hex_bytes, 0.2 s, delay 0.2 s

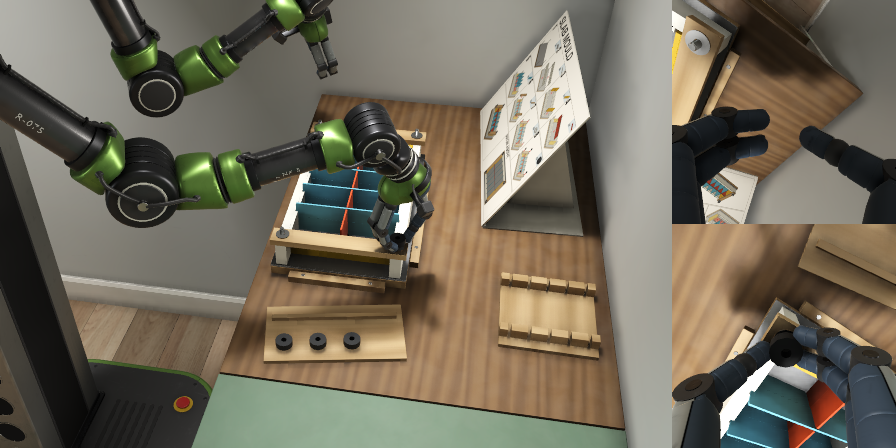R 104 871 998, -4 100 -3, -88 -5 -46, 17, tips 0 -18 145, 12 16 147, -12 16 146. L -30 812 1478, 19 98 10, -33 -3 94, 23, tips 0 21 130, 12 -19 131, -12 -19 132. Base. Camera 1833, 0 64 76, 100 0 0

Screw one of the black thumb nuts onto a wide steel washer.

800800800800800800FAC8008008008008008008008008008008008008008008000198008927EA80076E7F68007727F7800800800
